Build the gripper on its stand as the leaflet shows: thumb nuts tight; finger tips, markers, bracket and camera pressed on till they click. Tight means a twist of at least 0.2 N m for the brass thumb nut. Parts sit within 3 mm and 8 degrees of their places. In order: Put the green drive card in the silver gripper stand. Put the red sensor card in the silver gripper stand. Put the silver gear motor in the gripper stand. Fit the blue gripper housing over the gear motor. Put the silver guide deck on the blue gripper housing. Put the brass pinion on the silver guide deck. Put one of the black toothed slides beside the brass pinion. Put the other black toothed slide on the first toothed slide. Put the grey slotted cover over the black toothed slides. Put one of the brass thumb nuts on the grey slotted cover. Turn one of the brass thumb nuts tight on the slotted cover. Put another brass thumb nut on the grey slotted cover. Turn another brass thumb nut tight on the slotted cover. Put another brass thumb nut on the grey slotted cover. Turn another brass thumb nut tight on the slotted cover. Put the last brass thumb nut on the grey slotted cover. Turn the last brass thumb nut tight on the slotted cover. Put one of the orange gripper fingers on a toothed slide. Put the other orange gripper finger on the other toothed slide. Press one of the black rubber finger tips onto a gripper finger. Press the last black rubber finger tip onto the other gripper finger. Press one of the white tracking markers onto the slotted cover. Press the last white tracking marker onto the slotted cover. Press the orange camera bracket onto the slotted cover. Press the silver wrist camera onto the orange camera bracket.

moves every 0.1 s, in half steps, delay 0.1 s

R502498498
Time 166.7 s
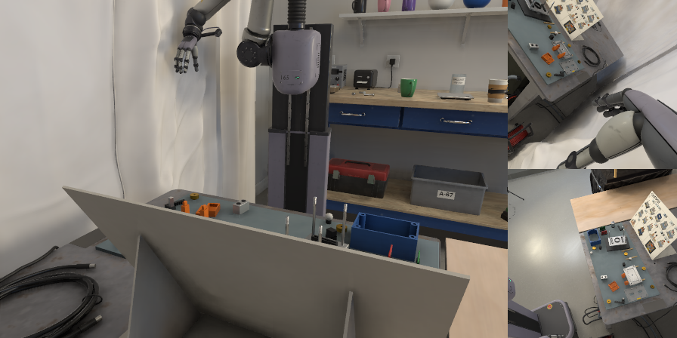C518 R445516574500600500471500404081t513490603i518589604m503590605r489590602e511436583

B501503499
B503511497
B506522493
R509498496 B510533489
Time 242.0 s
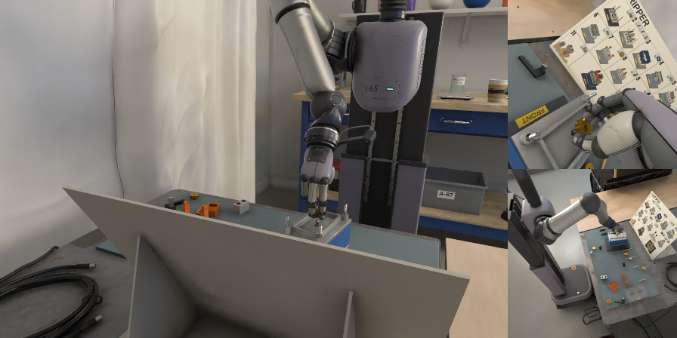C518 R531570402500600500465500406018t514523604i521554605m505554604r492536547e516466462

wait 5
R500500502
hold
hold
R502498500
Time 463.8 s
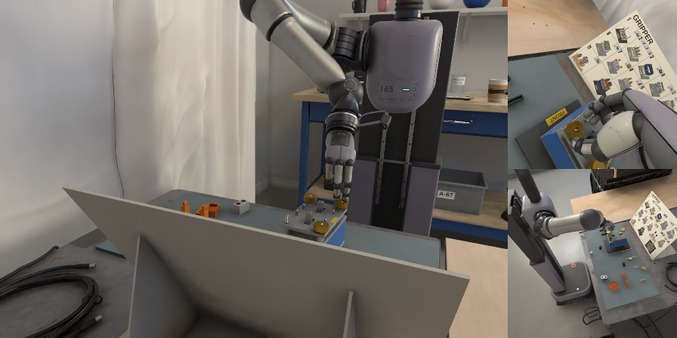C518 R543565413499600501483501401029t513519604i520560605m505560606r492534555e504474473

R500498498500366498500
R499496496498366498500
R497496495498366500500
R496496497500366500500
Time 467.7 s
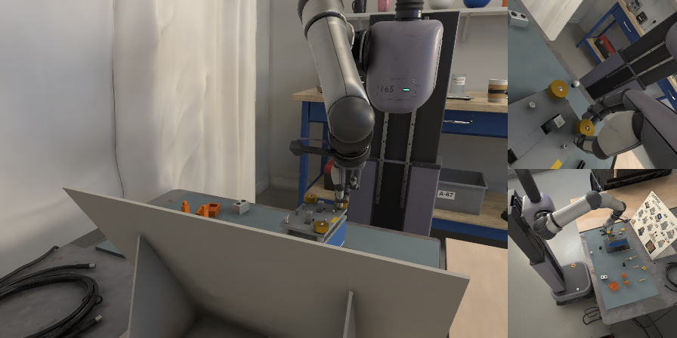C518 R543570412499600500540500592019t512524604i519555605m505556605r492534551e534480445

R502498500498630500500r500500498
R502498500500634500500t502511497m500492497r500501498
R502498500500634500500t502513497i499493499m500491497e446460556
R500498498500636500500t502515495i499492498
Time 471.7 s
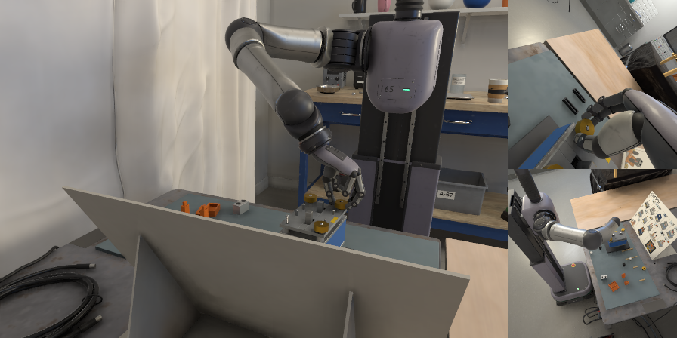C518 R543570413500600500589500455018t512525604i520555605m505556605r492537546e495493480

Rt500497500i500503500m500503500
R500500500500500502500i500503500
R500500500t500498500
hold
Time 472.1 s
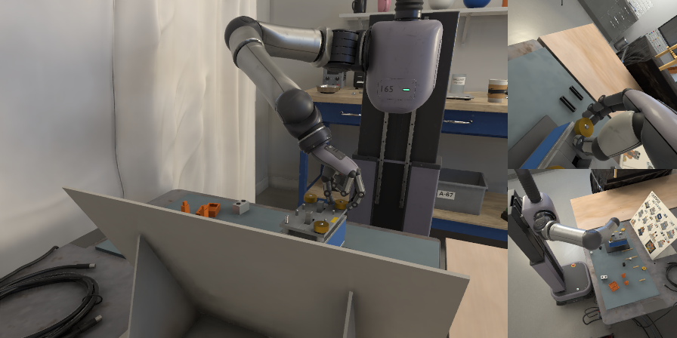C518 R542570413500600500588500452024t512522604i520558605m505559605r492537546e494492481

hold
R502494500500488500500
R502484500500466500500
R502476500500436500500
R502474498502404500500
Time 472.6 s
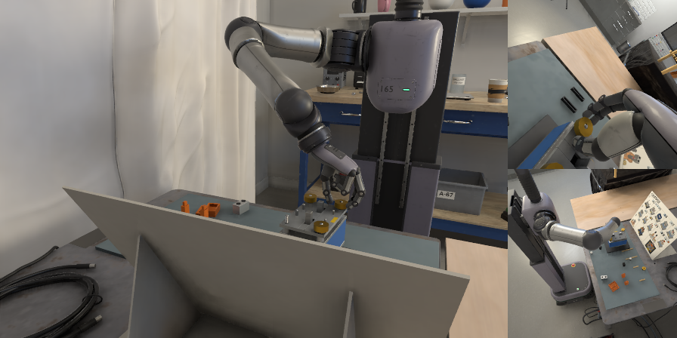C518 R542569413500600500591500458026t512521604i520559606m505559605r492537546e494493481

R502476498502382500500i500501500r500500501
R504484499500372500500t500499500r500499504
R504492499500370498500r500499505
R504496499502368498500
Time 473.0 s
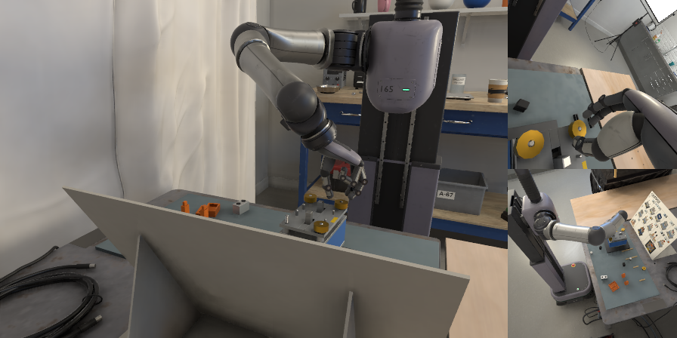C518 R542565412499600500598501521026t512521604i520559606m505559605r492536547e500496470

R504498499502368500500r500499504
R504498499502368502500r500499504
R504498501500368502500
R502498500500368502500r500499502
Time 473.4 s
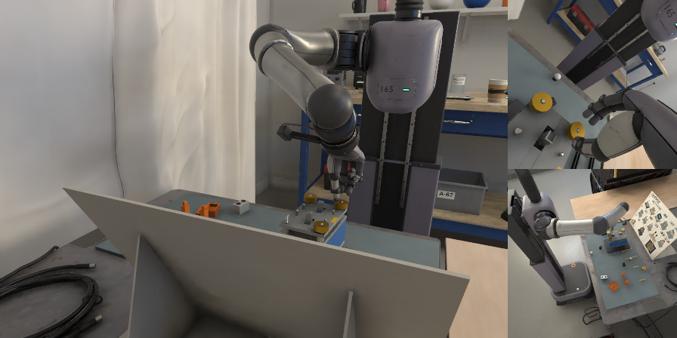C518 R543565412500600500553500585027t512520604i520559606m505559605r492535553e511498456

R504498501500368502500r500499501e550472463
R504498501502368502500
R502498500502368502500
R502500502502368500500
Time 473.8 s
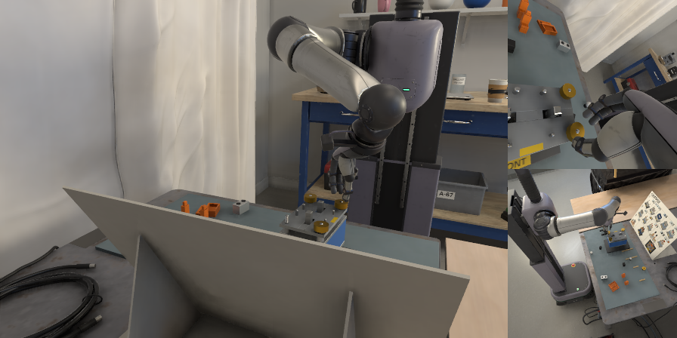C518 R543565412500600500475500597027t512520604i520559606m505559605r492534555e520494450

R502498502502368500500
R502498502500370500500
R502498502500370500500
R502498502502370500500
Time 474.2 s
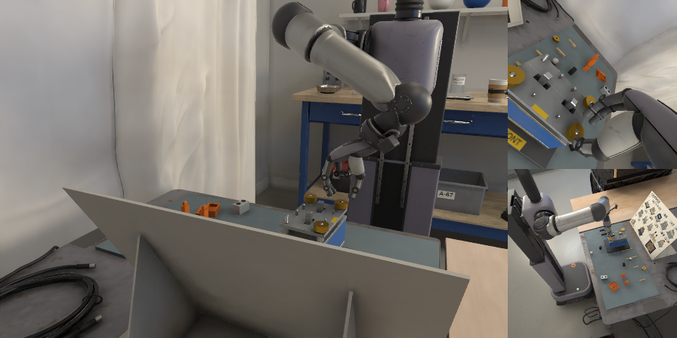C518 R543565412500600500413500549027t512520604i520559606m505559605r492534555e521487450

R504498503502368500500
R504498503500368500500
R502498502500368500500
R502498502500370500500
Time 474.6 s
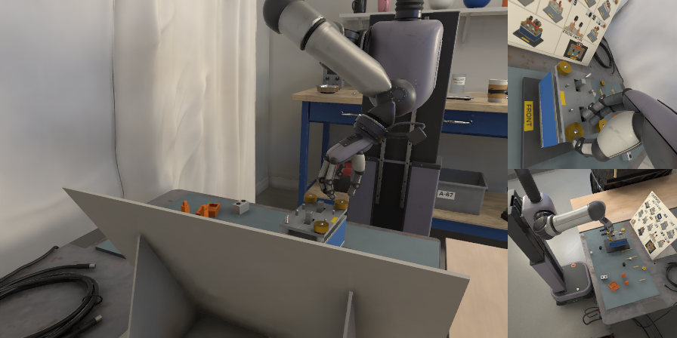C518 R543565412500600500404500472027t512520604i520559606m505559605r492534555e516480456

R502498502502370500500
R502498502502370500500
R502504500500368500500
R500512500500368500500e465490562
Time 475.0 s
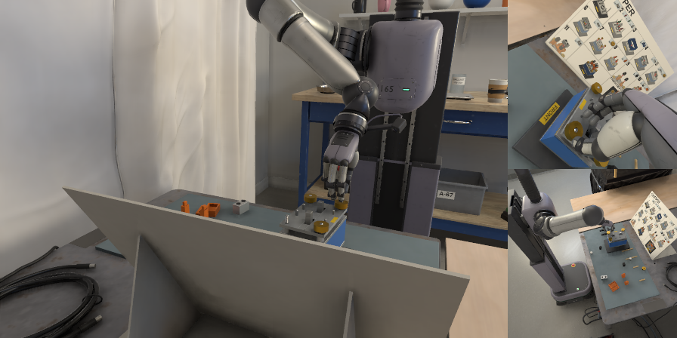C518 R543565413499600501453500412027t512520604i520559606m505559605r492534555e507474469

R500520500500380500500
R498524500500402498500
R498522500500434498500
R500512500500464498500
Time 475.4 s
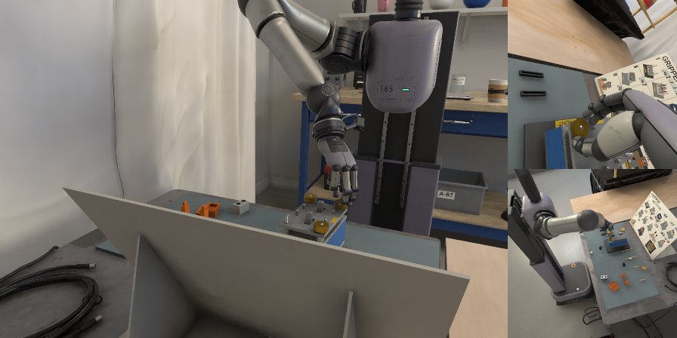C518 R543568413499600500525501403027t512520604i520559606m505559605r492534555e503472476

hold
hold
hold
hold
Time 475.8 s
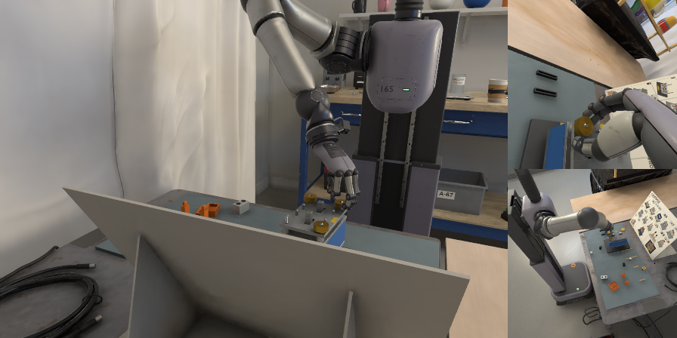C518 R542570413500600500540500408027t512520604i520560606m505559605r492534555e504471475

hold
R502500498
R505500497
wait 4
R502500500
R502502498t500503501i499495500m500495500
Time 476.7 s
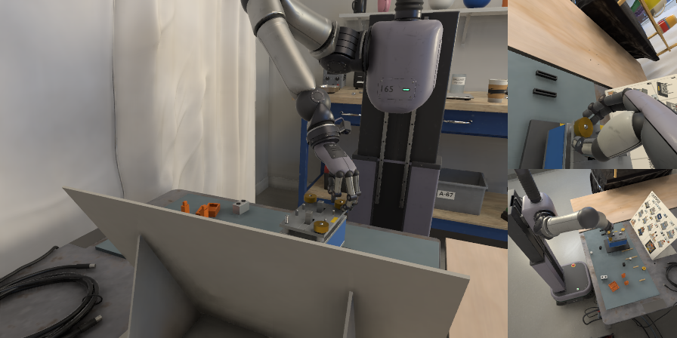C518 R543570412500600500540500408027t512520604i520560606m505559605r492534555e504471474

Rt500504501i499494500
Rt500504500i500494500m500495500
Ri500498500m500494500
Rt501501499
Rt501508498i499495498m500497498
